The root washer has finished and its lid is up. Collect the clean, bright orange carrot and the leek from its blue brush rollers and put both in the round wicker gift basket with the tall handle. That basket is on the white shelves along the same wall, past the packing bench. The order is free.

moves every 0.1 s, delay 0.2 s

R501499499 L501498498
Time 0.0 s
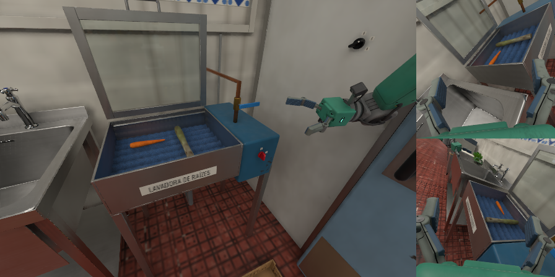C532 R562544352400507499497476597116e602475300 L378555302545507589581538456116e347546169 E479532

hold
B501501497
B502503494
B503504492
B504505490
B505507487
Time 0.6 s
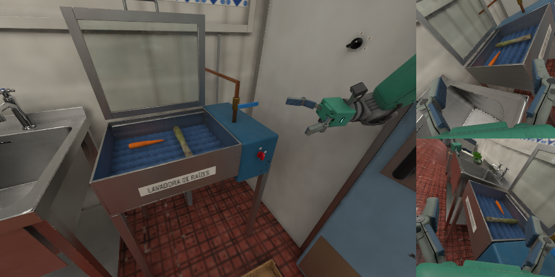C532 R562544352400507499497476597116e601475300 L378555302545507589581538456116e347546169 E479532

B506508485
B506508484
B506508483
B506508482
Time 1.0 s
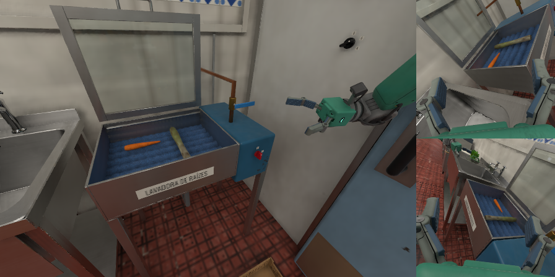C532 R562544352400507499497476597116e602475300 L378555302545507589581538456116e347546169 E479532

B507508482
B507508483
B506508484
B505508485
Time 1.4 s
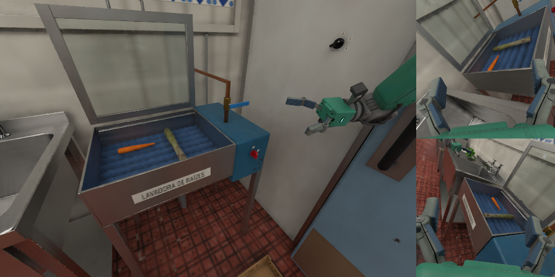C532 R562544352400507499497476597116e602475300 L378555302545507589581538456116e347546169 E479532

B505507486
B504506489
B503504492
B502502494
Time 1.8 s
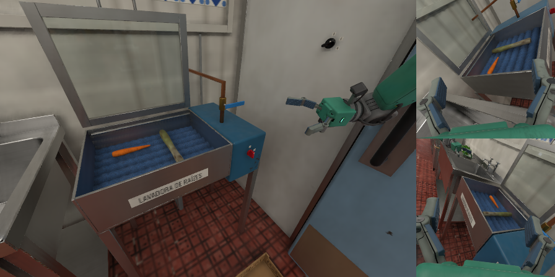C532 R562544352400507499497476597116e602475300 L378555302545507589581538456116e347546169 E479532

hold
hold
B500501499
hold
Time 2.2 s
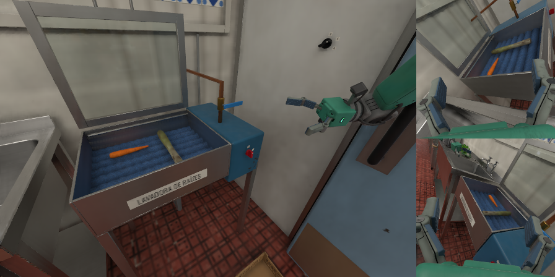C532 R562544352400507499497476597116e602475300 L378555302545507589581538456116e347546169 E479532

B501501498
B501501498
B502502497
B502502496
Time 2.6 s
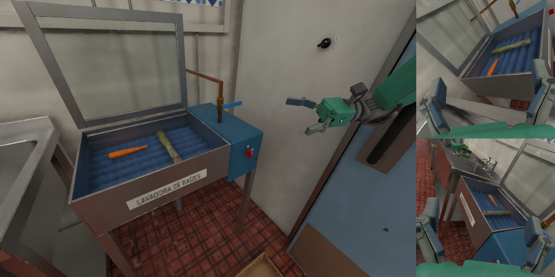C532 R562544352400507499497476597116e602475300 L378555302545507589581538456116e347546169 E479532

B502502495
B501503495
B502503495
L500498498 B502503494
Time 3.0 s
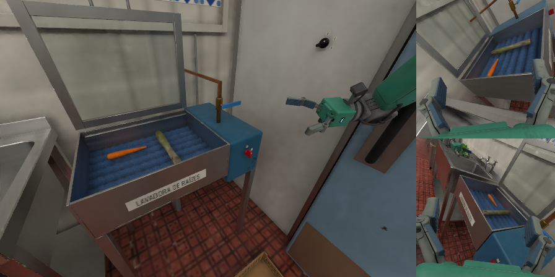C532 R562544352400507499497476597116e602475300 L378555302545507589581538456116e347546169 E479532

B502503493
B502503493
B503503493
B503504493
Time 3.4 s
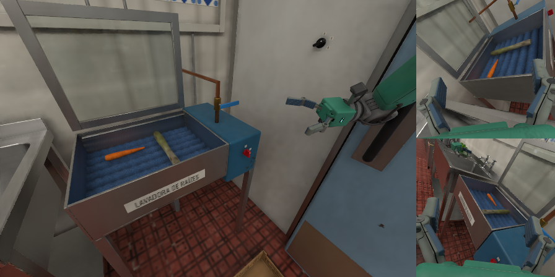C532 R562544352400507499497476597116e602475300 L378555302545507589581538456116e347546169 E479532

B503504492
B503504491
B504504491
B504505491
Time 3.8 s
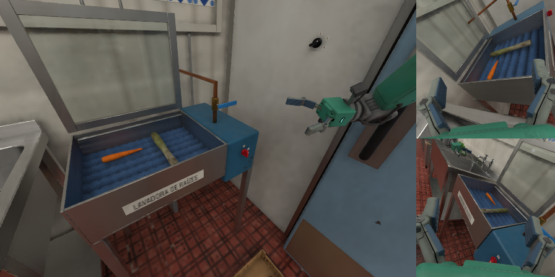C532 R562544352400507498497476597116e602475300 L378555302545507589581538456116e347546169 E479532

B503505491
B503505490
B503504490
B503504490
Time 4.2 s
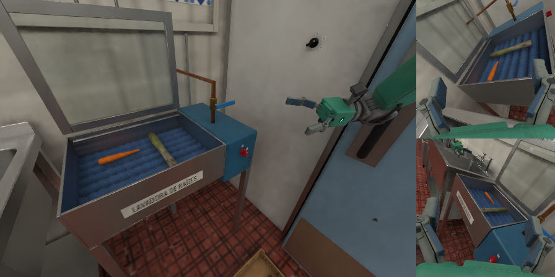C532 R562543352400507498496476597116e603474300 L378555302545507589581538456116e348546169 E479532

R505499498 B497495511
B493488524
B493488520
hold
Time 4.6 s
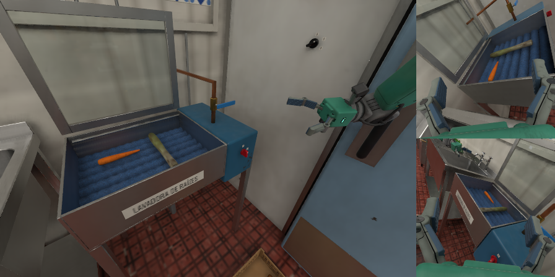C532 R563543352400508499497476597116e605475298 L379556302545507589581538456116e348545172 E479532

R499501504
hold
hold
hold
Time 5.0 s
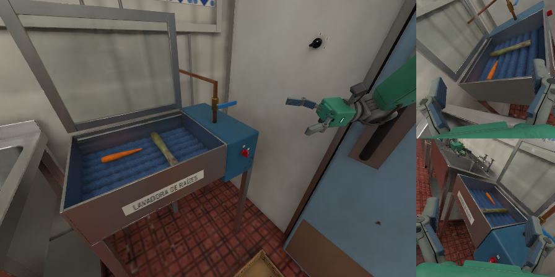C532 R562544352400507499497476597116e602475300 L378555302545507589581538456116e347545169 E479532

hold
hold
hold
hold
